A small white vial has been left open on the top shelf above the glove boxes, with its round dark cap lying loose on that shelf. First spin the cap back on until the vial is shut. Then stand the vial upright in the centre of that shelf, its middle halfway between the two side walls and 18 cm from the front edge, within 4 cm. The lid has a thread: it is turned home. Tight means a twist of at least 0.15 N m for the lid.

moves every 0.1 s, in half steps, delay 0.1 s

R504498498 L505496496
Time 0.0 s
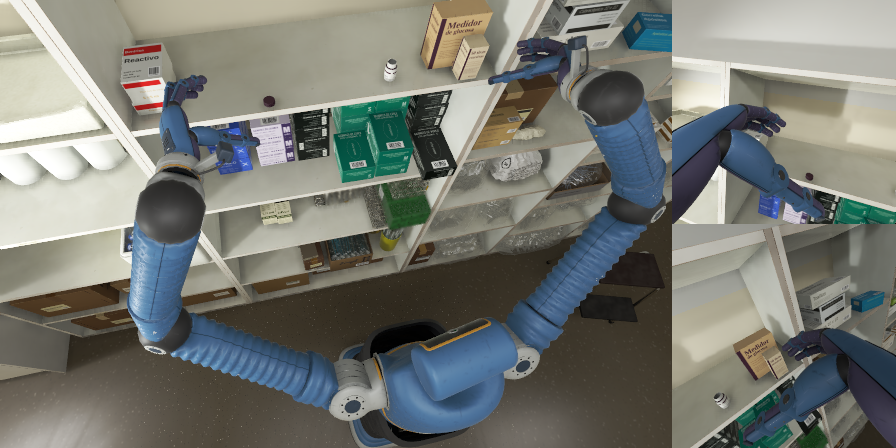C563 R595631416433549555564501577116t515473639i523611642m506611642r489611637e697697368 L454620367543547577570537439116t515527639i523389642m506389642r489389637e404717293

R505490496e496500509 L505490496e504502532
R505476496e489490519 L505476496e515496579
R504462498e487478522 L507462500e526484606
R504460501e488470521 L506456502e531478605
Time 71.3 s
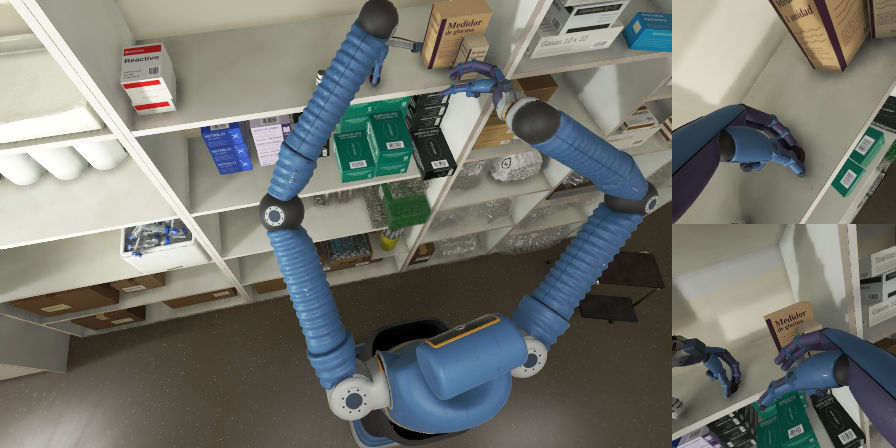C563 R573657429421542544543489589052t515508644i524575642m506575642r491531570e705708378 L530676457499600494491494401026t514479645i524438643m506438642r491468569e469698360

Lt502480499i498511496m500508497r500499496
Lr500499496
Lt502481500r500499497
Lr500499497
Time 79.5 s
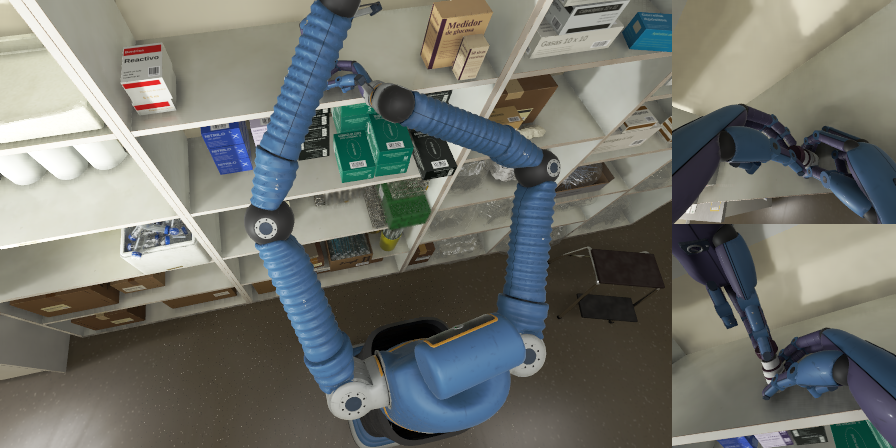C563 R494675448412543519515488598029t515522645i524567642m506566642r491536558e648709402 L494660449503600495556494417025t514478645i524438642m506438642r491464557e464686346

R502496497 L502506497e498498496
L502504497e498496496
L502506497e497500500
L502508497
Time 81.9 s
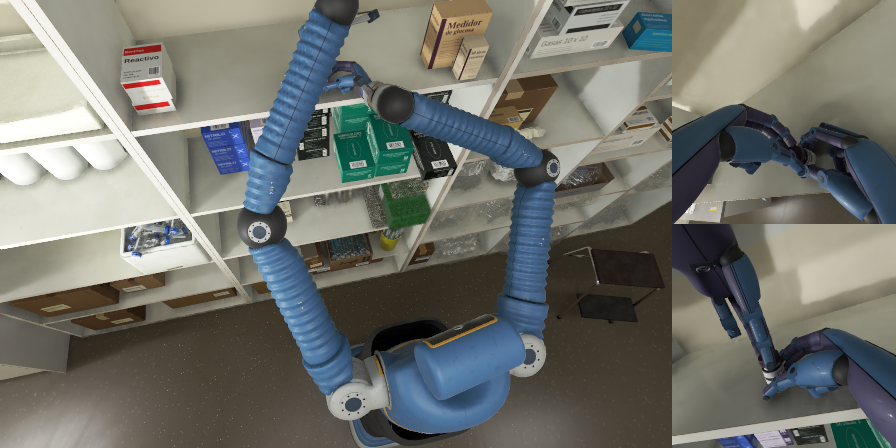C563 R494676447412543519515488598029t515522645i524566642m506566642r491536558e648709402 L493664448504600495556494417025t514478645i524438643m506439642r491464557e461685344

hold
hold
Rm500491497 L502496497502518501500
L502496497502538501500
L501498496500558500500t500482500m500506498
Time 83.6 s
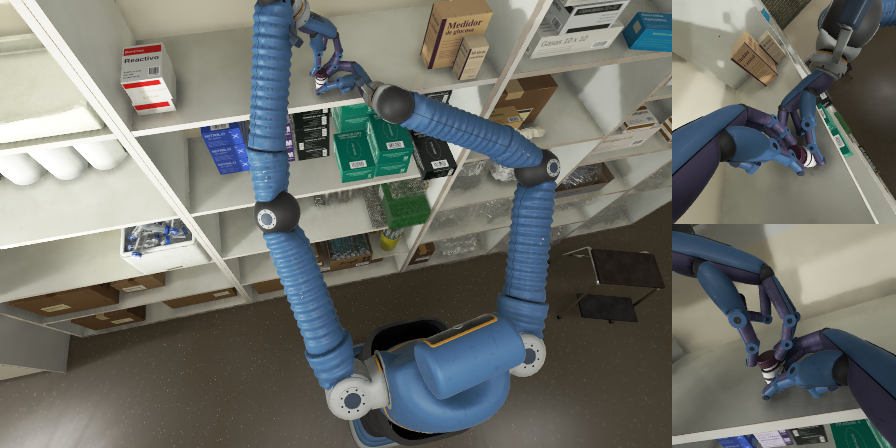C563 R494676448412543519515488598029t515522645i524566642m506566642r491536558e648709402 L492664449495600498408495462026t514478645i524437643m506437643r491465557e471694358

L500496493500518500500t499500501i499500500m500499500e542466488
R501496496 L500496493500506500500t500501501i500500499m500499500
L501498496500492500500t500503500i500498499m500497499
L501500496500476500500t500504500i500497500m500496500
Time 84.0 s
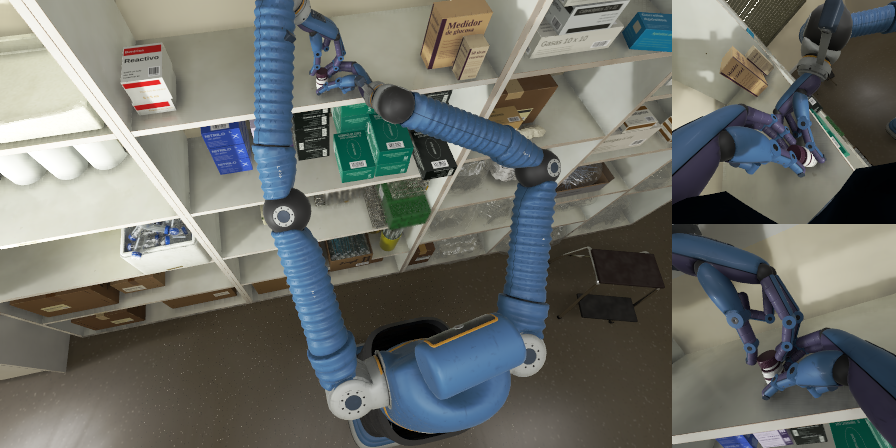C563 R494676447412543519515488598029t515522645i524566642m506565642r491536558e648709402 L493664449494600498405494470030t513480645i524435643m506435643r491464557e473689355

L501500496500458500500t500502500i499497500m500498500
L500496493502434501500e430500461
L503496492503416500500i500500499
L505496493501408498500i501500500r500501501e448484449
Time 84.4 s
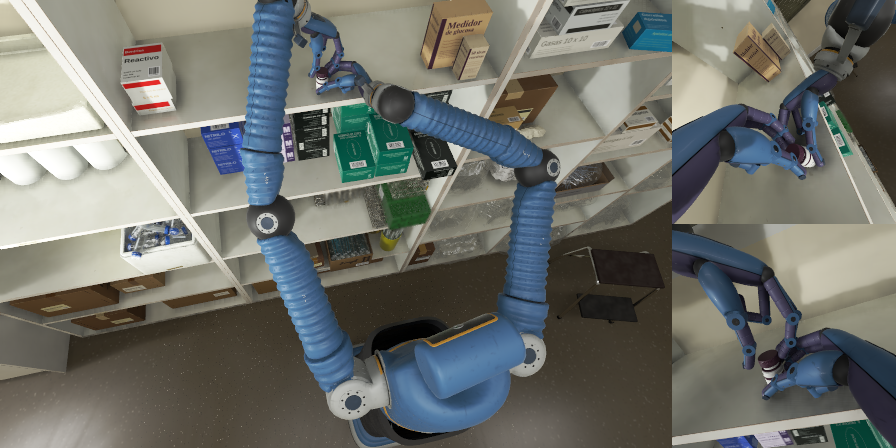C563 R494676448412543519515488598029t515522645i524566642m506565642r491536558e648709402 L492664449495600496422493437035t513482645i523432643m506432643r491464557e459689346

L506496495501406498500t500501499r500502504e472474453
L508496499502406501500r500502505e491468457
L510496500502408501500t501501500i500501500r500502507
L507496500502408501500t501501500r500501507
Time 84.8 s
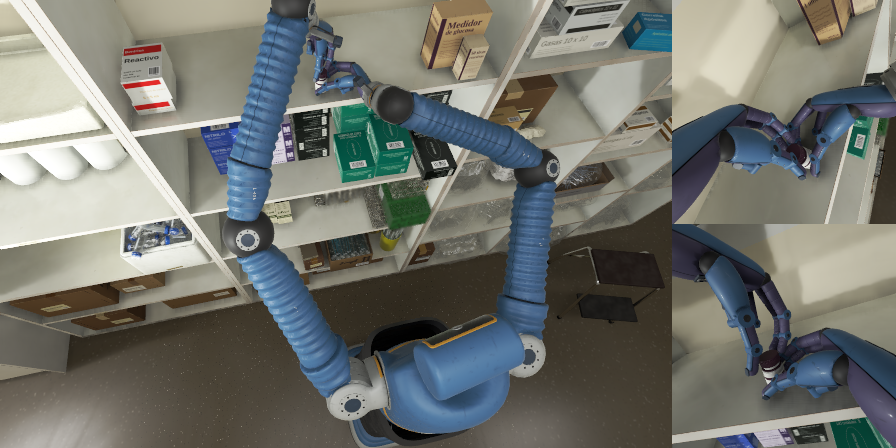C563 R494676447412543519515488598029t515522645i524566642m506565642r491536558e648709402 L493664448499600494480493402036t513483644i524432643m506433643r491467562e455682336

L504498498502412501500t501498500i500503500m500503500r500501507e537464482
L504496498502428501500t501495500i500506500m500506500
L503494495502450501500t501491500i500506500
R502496497 Lt500496500i500506500m500506500
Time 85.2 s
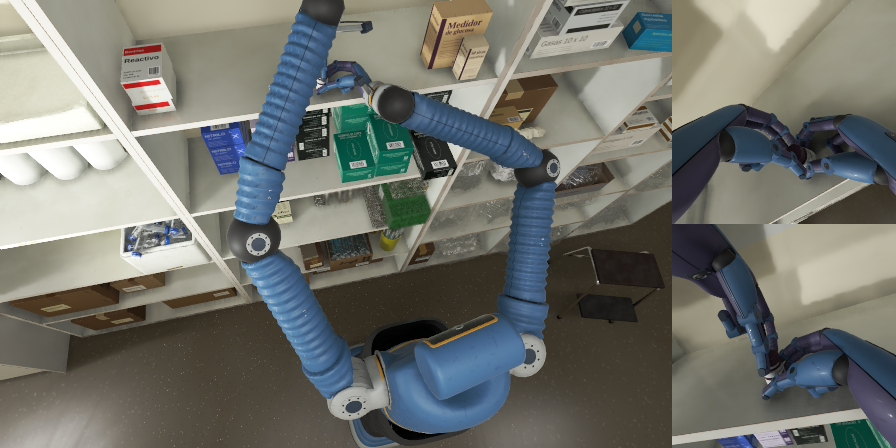C563 R494676447412543519515488598029t515522645i524566642m506565642r491536558e648709402 L493664448502600495536494407029t515481645i524436643m506437643r491468570e461676332

L502498497500500500500t500499500i499502499m500502499
L502498497500524500500t501493500i499506497m500505497r500500498
L501498496500544500500t502484500i498508496m500507496r500500496
L501498496500566500500t501480500i498510497m500508497e470528518
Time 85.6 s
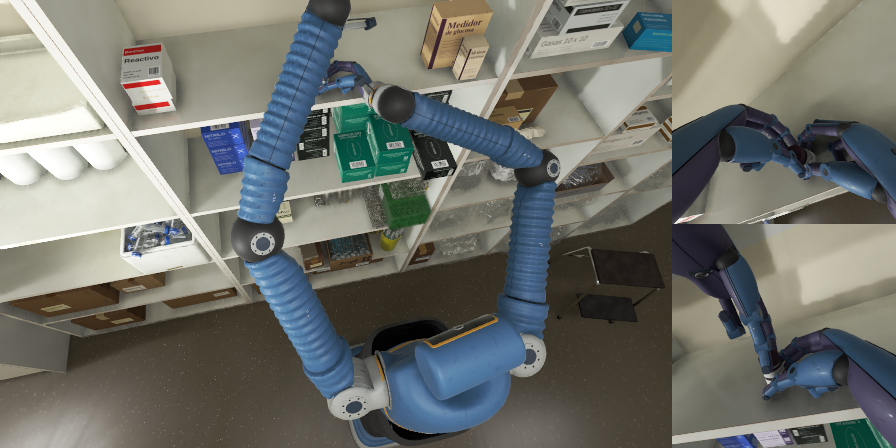C563 R494676447412543519515488598029t515522645i524566642m506565642r491536558e648709402 L494664448502600495531494405026t515479644i524437642m506439642r491468569e459678333

L501498496500584500500m500508497r500499496
L501496496500592500500t501481500i499511497m500509497r500499496
L500498497500592500500m500510496e496544548
L503498500500592500500r500499497
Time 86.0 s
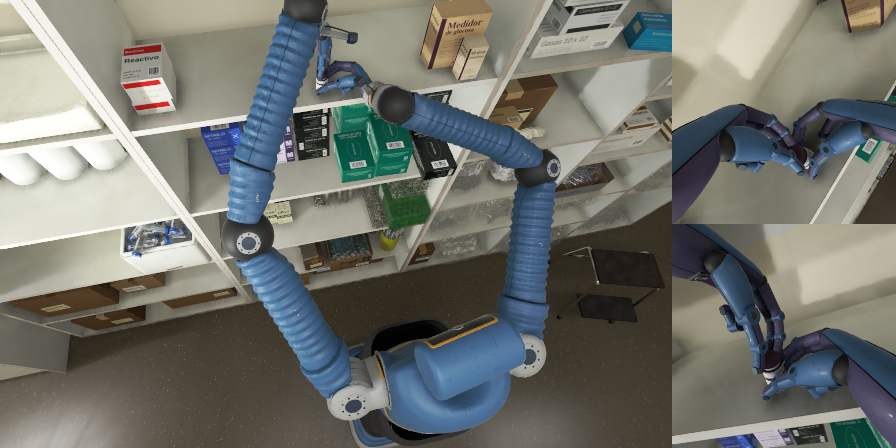C563 R494676447412543519515487598029t515521645i524566642m506565642r491536558e648709402 L493664448498600494471494404025t514477645i524437642m506438643r491467563e454685339

L504498498500592500500
L504498498498592499500r500499497e560524564
L505498496498588499500t501487500i498508498m500507497
L505498496500572500500t500496500i499502499m500502499r500500501
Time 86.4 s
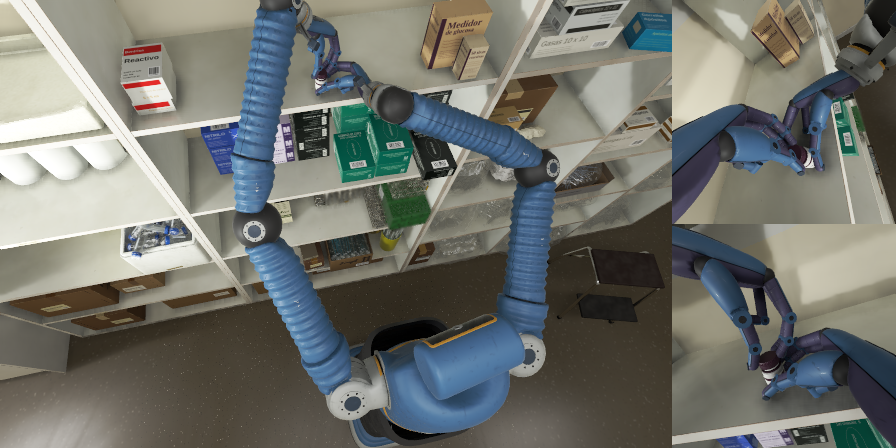C563 R494676447412543519515487598029t515521645i524566642m506565642r491536558e648709402 L492664449496600497418495443025t514477645i525437642m506438643r491466560e464690350

L503498495499552502500t500501500i500499500m500499500
L502498494499524502500
L505498493499500502500t500501500m500499500
L500498493499476502500t500501500i500500499
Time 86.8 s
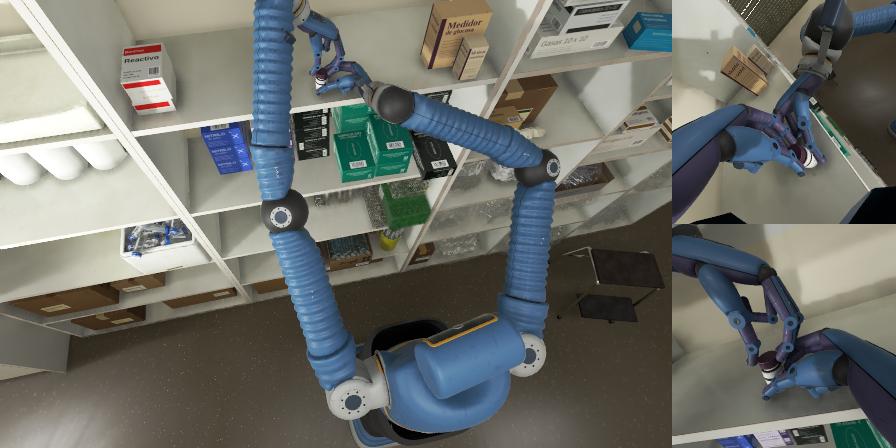C563 R494676448412543519515488598029t515521645i524566642m506565642r491536558e648709402 L493664449495600498405495471028t515479645i525435643m506437643r491466561e472690355

L499498494500456500500t500504500i500497500m500497500e450502477
L497498493502432501500t500505500i500495500m500495500
L500498493502414501500t500503500
L503496495501408498500i500499500e450484450
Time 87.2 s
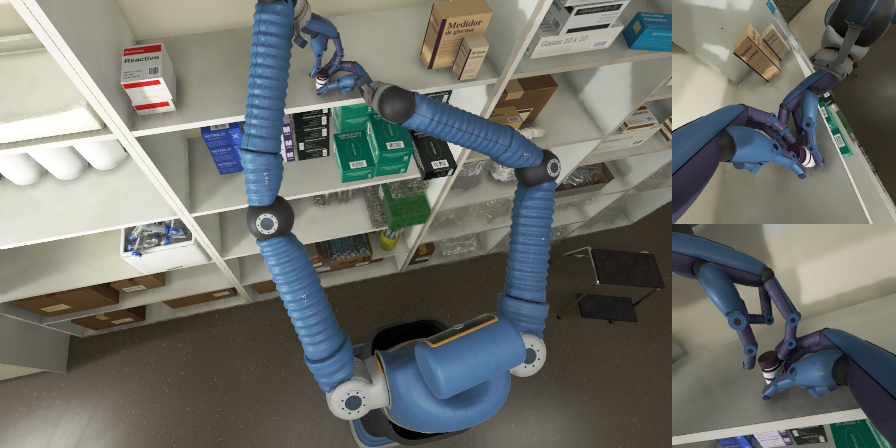C563 R494676448412543519515488598029t515521645i524566642m506565642r491536558e648709402 L492664448495600496422493438037t514483645i525431643m506432643r491466561e458689346

L507496497501406498500i500502500r500501503
L508496499502406501500i499502500m500501500r500502506
L510496500502406501500m500501499r500502506e508466464
L508496499502406501500t500501500r500501505e523460470
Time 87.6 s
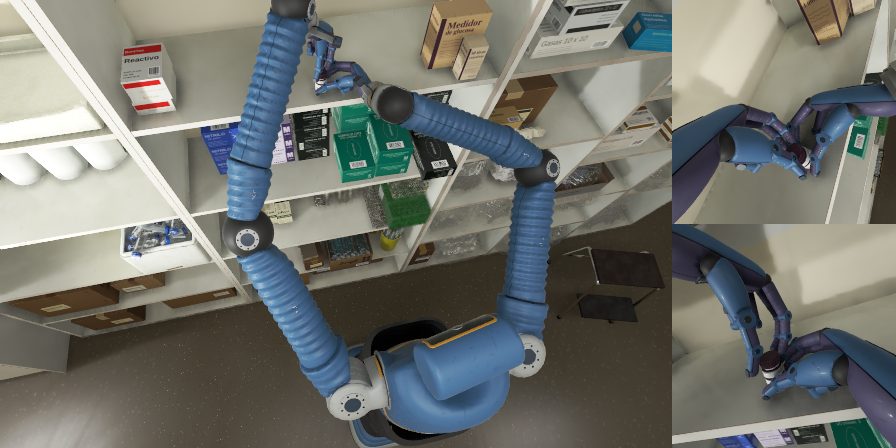C563 R494676447412543519515488598029t515521645i524566642m506565642r491536558e648709402 L493664448499600493479493402037t514484645i524432642m506432643r491468566e455682336

L505496496502412501500t500498500i500503500m500503500r500500503
L502496497502428501500t500495500i500506500m500506500r500500502
L501498498502450501500t500491500i500506500e536482501
L503498500t500495500i500501500m500505500
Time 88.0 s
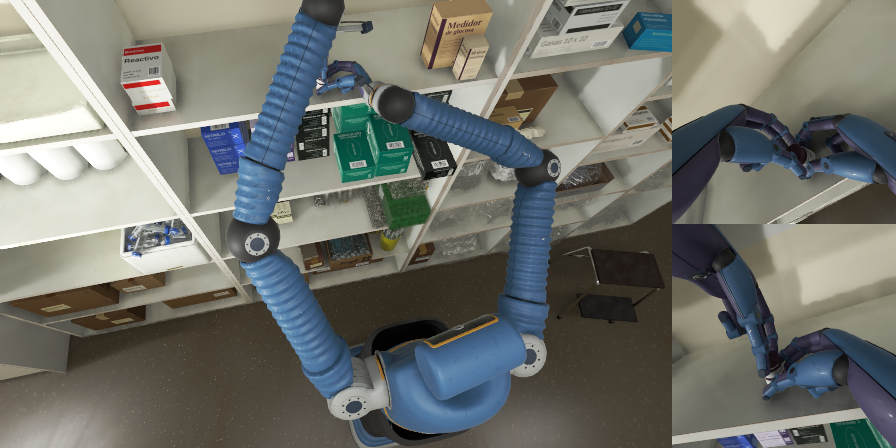C563 R494676447412543519515488598029t515521645i524566642m506565642r491536558e648709402 L493664448503600494536494407029t514481644i524436643m506437642r491468570e461675332

Lt501499500i500502499m500501500
Lt502492501i499506498m500504498r500500498
L502498497t502485500i498509497m500507496r500500496
Lt502480500i498510497m500509496
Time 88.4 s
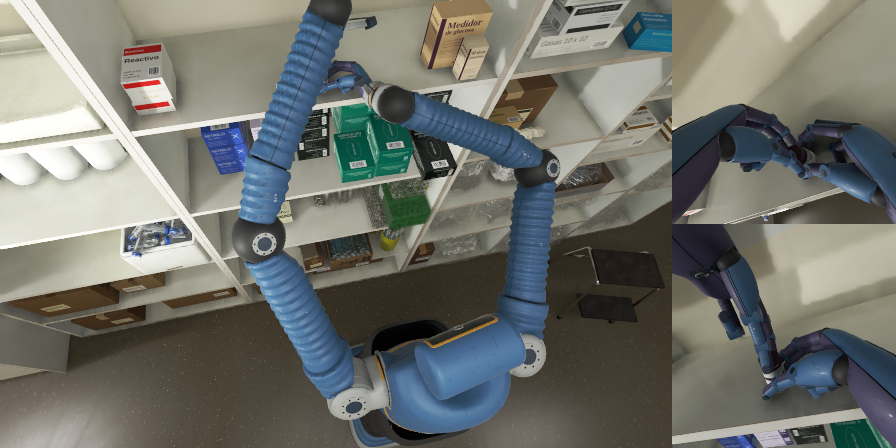C563 R494676447412543519515488598029t515521645i524566642m506565642r491536558e648709402 L493664448503600495541494409026t514479645i524437642m506438642r491468569e462675332

Lm500508497r500500496
Lt502480500i499511497r500499496
Rt503517499m500492497
L502498497500512500500t503470498i497515495m500513495r500499497
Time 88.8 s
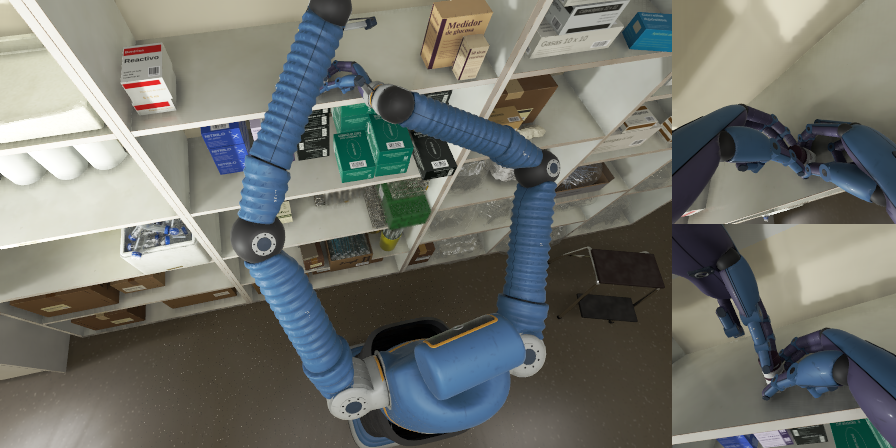C563 R494676447412543519515488598029t515522645i524566642m506565642r491536558e648709402 L493664448503600495541494409025t514478645i524438642m506439642r491468564e462675332

L502498497500532500500t503467497i497516494m500515494r500499497
L502498497500556500500t503466496i497518493r500499497
L500498497500576500500t503466497m499516493r500499497e467536523
L498500496500588500500t504467497r500499498
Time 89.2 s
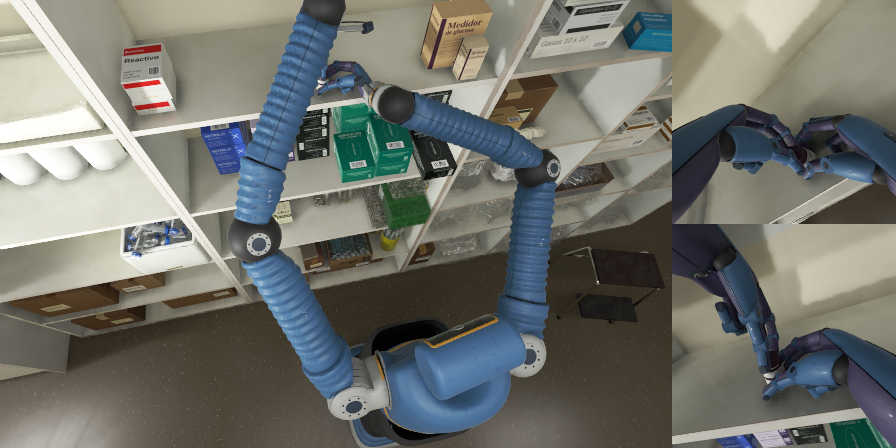C563 R494676447412543519515488598030t515521645i524566642m507566642r491536558e648709402 L493664448500600494513494401023t514476644i525438642m507438642r491466560e457680334

L501498496501594498500t504469498i496517494m499516493r500498498
L500500497501594498500t504471498i496516494m500515493e500544552
L503498500500594500500
L505498496498594499500
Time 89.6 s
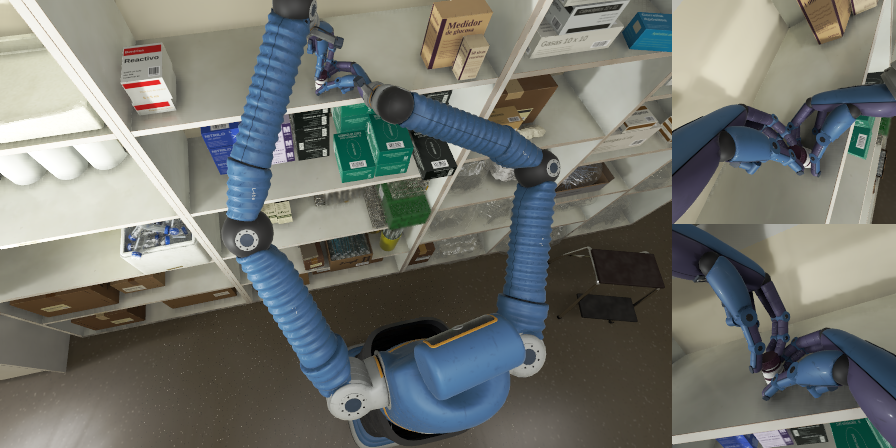C563 R494676447412543519515487598030t515521645i524566642m507566642r491536558e648709402 L492664448496600495448494415023t514477645i524438643m506439642r491464557e456687343

L507498497498594499500t502469497i497518493e569522568
R506496499 L504500498500582500500t501468497m500515493
L505498496500562500500
L503500492498538499500t499466496
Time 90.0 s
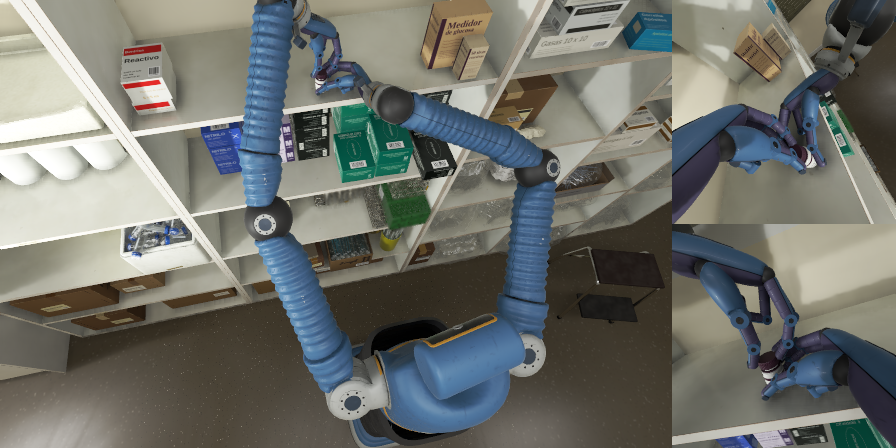C563 R494676448412543519515487598030t516520645i524566642m506565642r491536558e648709402 L492664449495600499408494461023t517477645i524438643m505440642r491464557e469690353

L503500492498518499500
Rt500518500i498490497m500494499
L502500494499500502500t499466497m500513494
L501498496500500500500t498468497i498517494
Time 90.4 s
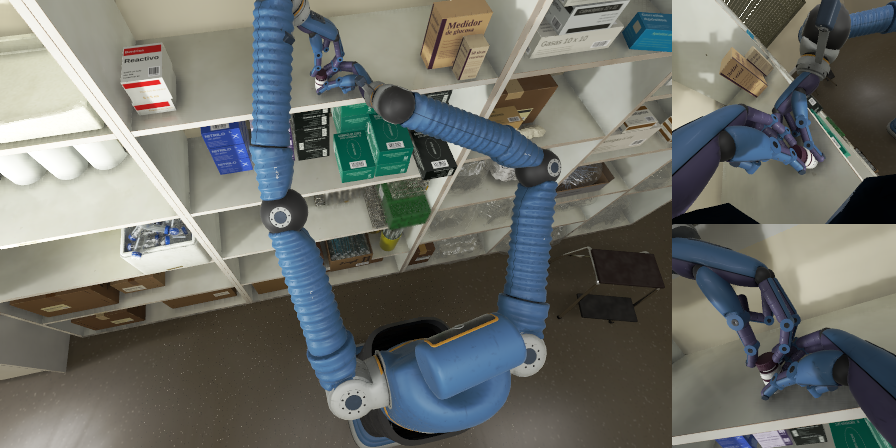C563 R494676447412543519516488598029t517521645i523566642m506564642r491536558e648709402 L492664449495600499404495472023t516477644i524438642m505440642r491464557e473690355

hold
hold
hold
hold
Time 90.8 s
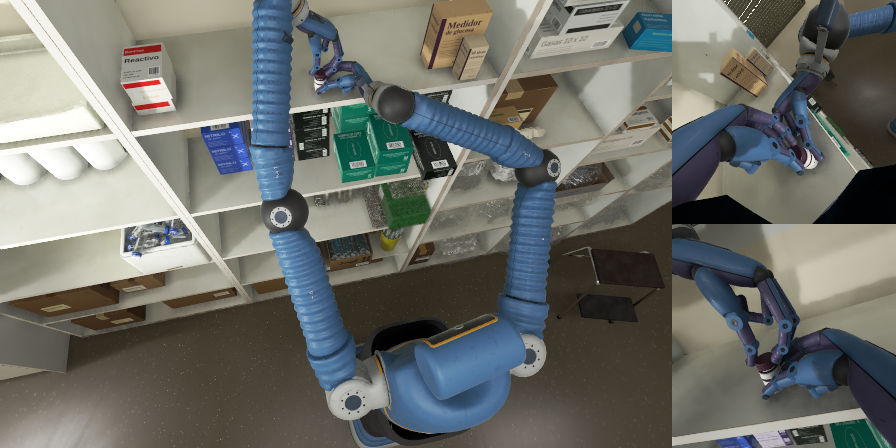C563 R494676448412543519515488598028t516522645i523566642m506564642r491536558e648709402 L492664449495600499404495473023t514477644i525439642m505440642r491464557e473690355

L506500495500494500500t500482500i498509497m501508497
L506500495499490502500t500498500i500501500m500501500
Rt499517500 L505498493499488502500t501500500i500499500m500499500
L506498495500488500500t500499500
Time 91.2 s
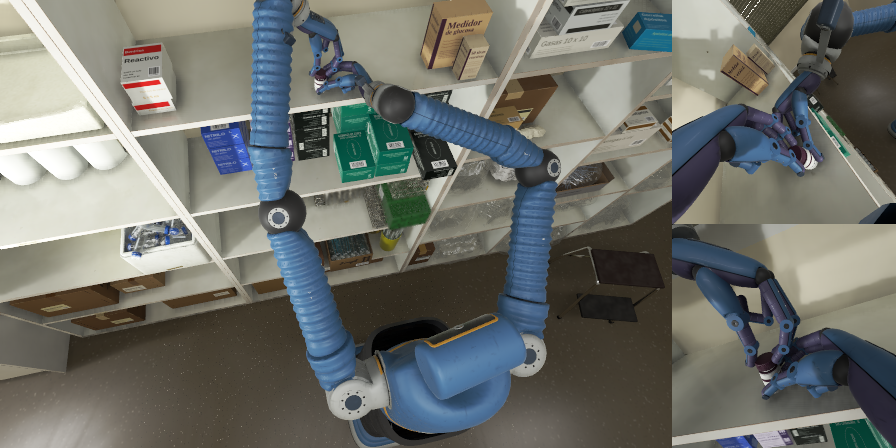C563 R494676447412543519515488598028t516522645i523566642m506564642r491536558e648709402 L492664449495600498405494468026t514479644i525438643m505439642r491464557e471690354

L503494495t500499500i500499500m500499500
L503488495501496498500t499500500i500499500m500499500
L505472493505494496500t499504500i500495500m500495500
L503462492506490495500t500506500m500495500r500502505
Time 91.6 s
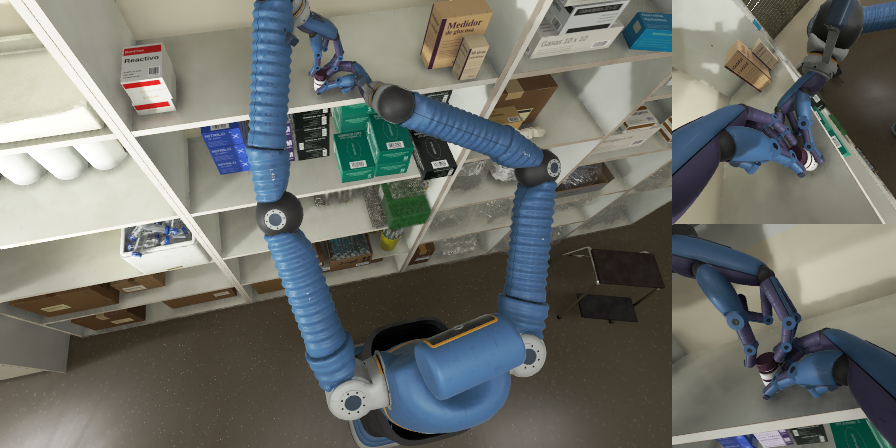C563 R494676447412543519515488598028t515522645i523566642m507564642r491536558e648709402 L492663448496600498407495463029t514480644i525436643m505437642r491464557e470689353

L501470491503492495500t501504500i499498500m501496500r500502506
Lm501499500r500502507
Lr500501507
Lr500502506
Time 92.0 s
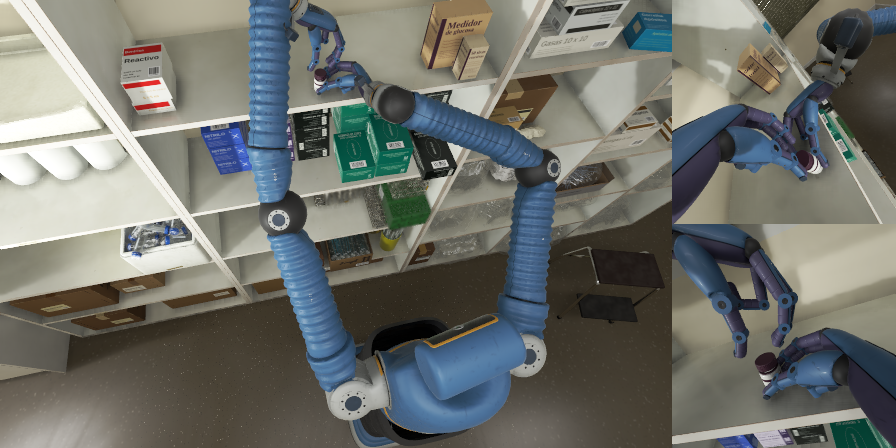C563 R494675447412543519515488598028t515522645i523566642m507564643r491536558e648709402 L493658448498600500409499459037t515485644i524433643m506433642r491467565e472688353

L502498497
Lr500501502
Rt500508500i500495499m500497499
Rt500499500i500499500m500499500
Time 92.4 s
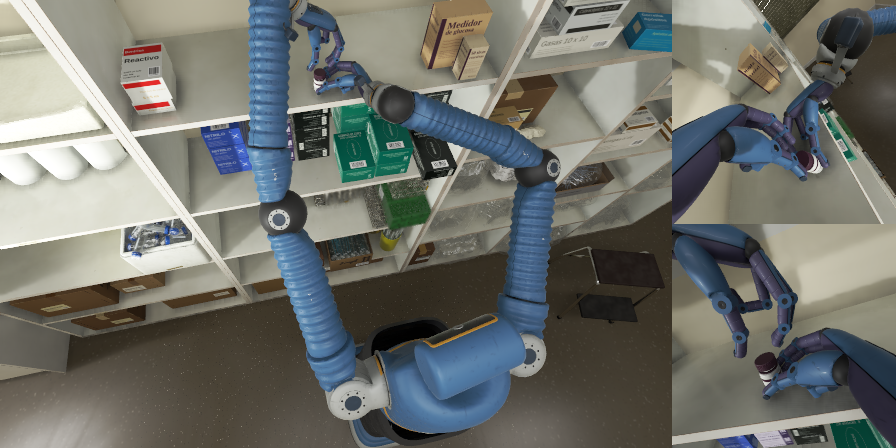C563 R494676447412543519515488598028t515522645i523566642m507564643r491536558e648709402 L492658448498600500409499459037t515485644i524433643m506433642r491469570e472687353

Ri500501500m500501500
hold
Rt499500500i500501500m500501500
Rt500499500i500501500m500502500
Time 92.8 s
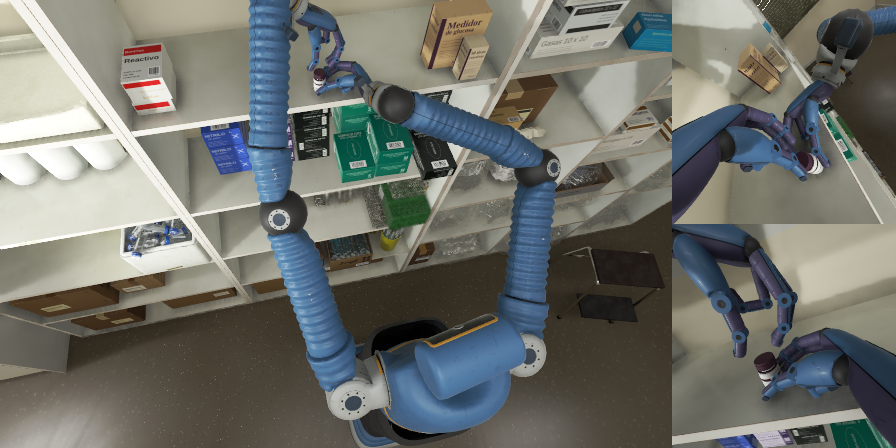C563 R494676448412543519515488598032t515520645i523568643m507566643r491536558e648709402 L492658448498600500409498459037t515485644i524433643m506433642r491469570e472687353

Rt500495500i499505500m500505500r500500501
Rt500493500i500504500r500498505
Rr500496508
Ri501499500r500497508
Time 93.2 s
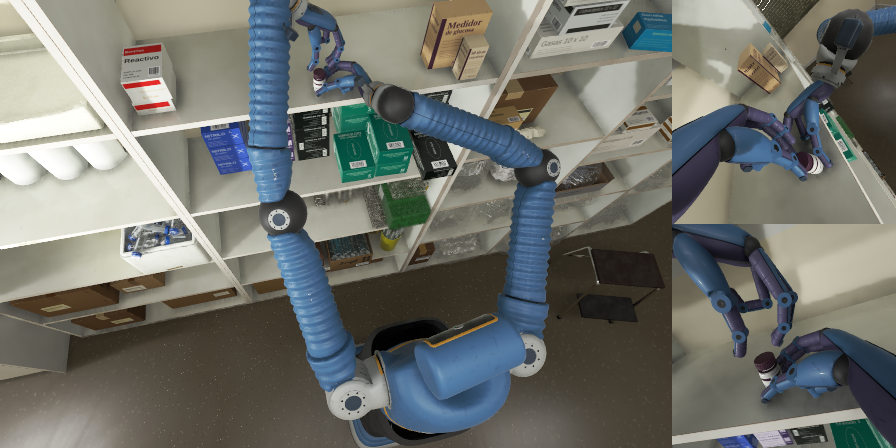C563 R494676447412543519515488598042t515514645i523572643m507570643r491534562e648709402 L492658448498600500409498459037t515485644i524433643m506433642r491469570e472687353

R501496498i500498499m500500499r500498506 L500496493503498500500
R497496498r500500504 L493496485504492498500
R492496497i500499500r500500502 L483494476507486493500t500503500i500497500m500497500
R491496496r500500501 L474492464510480490500t500504500i500495500m500495500
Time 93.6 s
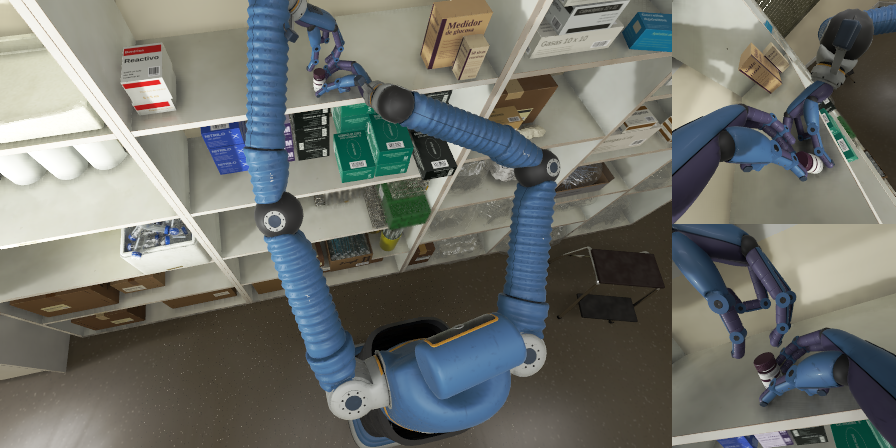C563 R494676448412543519515488598043t515513645i523570642m507570642r491532570e647709402 L492658447499600502410500456037t515485644i524433643m506433642r491469570e463689349

L466488454512474486500e393522447
R498496496 L461488444513470485500e388524434
Rt500502500i500496500m500497501 L460488435513468485500e388528426
Rt500506500i500493500m500493500 L461488431515468486500e397532423
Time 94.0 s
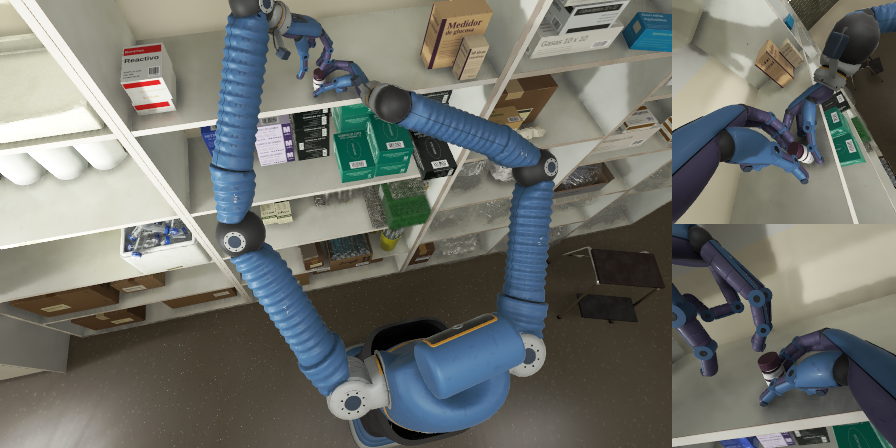C563 R492676448412543519515488598042t515513645i524570642m507570642r491531570e646709402 L484657438507599511421512440046t514489644i524428643m506428642r491469570e439694335

Rt500509500i500490500m500491500 L463488430515468486500e406530422
Rt500501500i500499500m500494500 L462490429515468486500e414534420
Rt500503500i499497498m499498498 L460486428516470484500e422532416
Rt500511501i499494497m499496497r500501497 L458490427513470485500
